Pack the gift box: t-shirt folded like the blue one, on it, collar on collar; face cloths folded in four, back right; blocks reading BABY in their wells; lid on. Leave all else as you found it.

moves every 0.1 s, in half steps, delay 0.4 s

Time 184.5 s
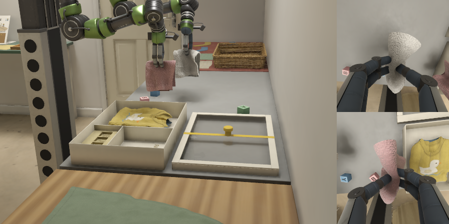C519 R486586652500600500480500402005t500489642i512511644m488511644e401547659 L518584705500600501480501402004t500510642i512488645m488489645e443539756

B501434499
B501436499
B501438499
B501440500
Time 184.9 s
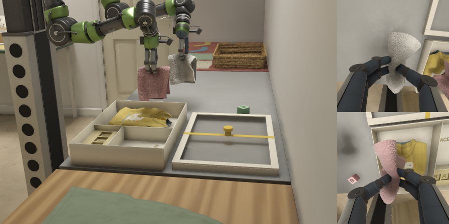C519 R480586623500600500480500402005t500489642i512511644m488511644e395547630 L512584675500600501479501402004t500510642i512488645m488489645e437539727

B501443500
B501445500
B501448499
B501451499
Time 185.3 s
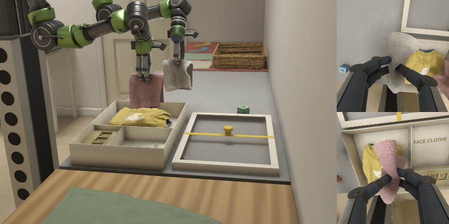C519 R474586596500600500479500402005t500489642i512511644m488511644e389547604 L506584648500600501479501402004t500510642i512488645m488489645e431539700

B500455500
B500458500
B500462500
B501465500
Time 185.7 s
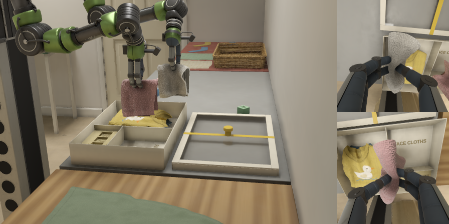C519 R469586573500600500479500402005t500489642i512511644m488511644e384547581 L501584625500600501479501402004t500510642i512488645m488489645e426539677

B501469500
B501473500
B500477500
B500480500
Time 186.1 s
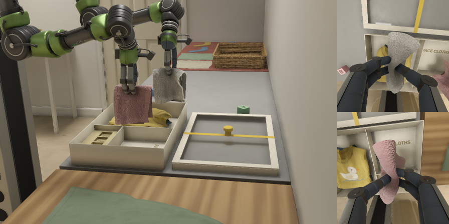C519 R465586555501600500479500402005t500489642i512511644m488511644e380547563 L497584608500600501479501402004t500510642i512488645m488489645e422539660

B500484499
B500489500
B500493500
hold
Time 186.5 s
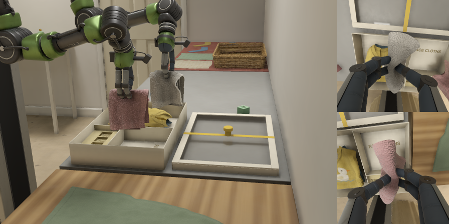C519 R463586544500600500479500402005t500489642i512511644m488511644e377547552 L494584596500600501479501402004t500510642i512488645m488489645e420539648

hold
hold
hold
hold
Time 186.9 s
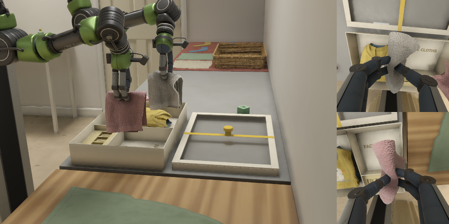C519 R461586539501600500479500402005t500489642i512511644m488511644e376547547 L493584591500600501479501402004t500510642i512488645m488489645e418539643

hold
hold
hold
hold
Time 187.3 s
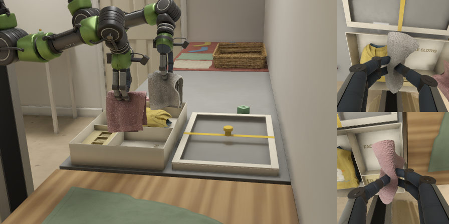C519 R461586539500600500479500402005t500489642i512511644m488511644e376547546 L493584591500600501479501402004t500510642i512488645m488489645e418539643

hold
hold
hold
hold
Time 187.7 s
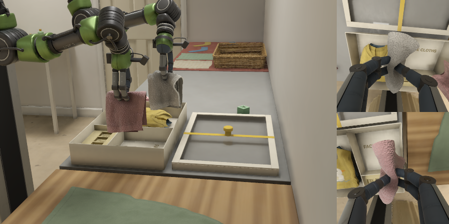C519 R461586539500600500479500402005t500489642i512511644m488511644e376547546 L493584591500600501479501402004t500510642i512488645m488489645e418539643

hold
hold
hold
hold
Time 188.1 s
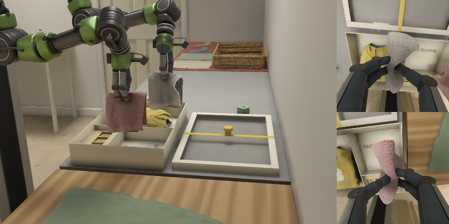C519 R461586539500600500479500402005t500489642i512511644m488511644e376547546 L493584591500600501479501402004t500510642i512488645m488489645e418539643

hold
hold
hold
hold
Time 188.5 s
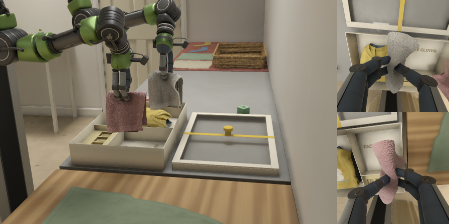C519 R461586539500600500479500402005t500489642i512511644m488511644e376547546 L493584591500600501479501402004t500510642i512488645m488489645e418539643

hold
hold
hold
hold
hold
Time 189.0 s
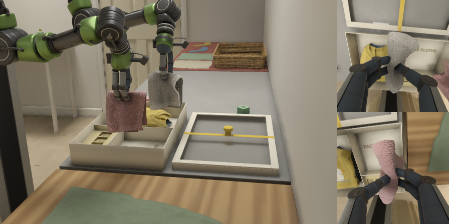C519 R461586539500600500479500402005t500489642i512511644m488511644e376547546 L493584591500600501479501402004t500510642i512488645m488489645e418539643

hold
hold
R501500488
R504504474
R508506464
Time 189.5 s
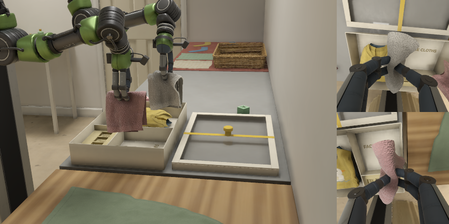C519 R461586539500600500479500402005t500489642i512511644m488511644e376547546 L493584591500600501479501402004t500510642i512488645m488489645e418539643

R510508458
R509508456
R509506456500498500500
R509506456
R509506456
